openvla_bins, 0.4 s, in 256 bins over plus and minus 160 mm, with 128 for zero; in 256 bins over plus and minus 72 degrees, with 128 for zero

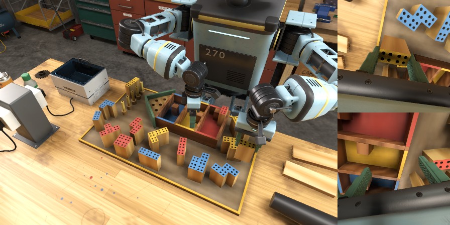R 97 12 932, 2 71 71, -6 71 -70, 97. L 267 111 766, 0 70 71, -91 -29 29, 54. Base. Camera 800, -2 -71 -71

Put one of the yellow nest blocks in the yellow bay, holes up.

57 150 109 129 178 179 226 100 77 171 128 129 129 100 128 128 128
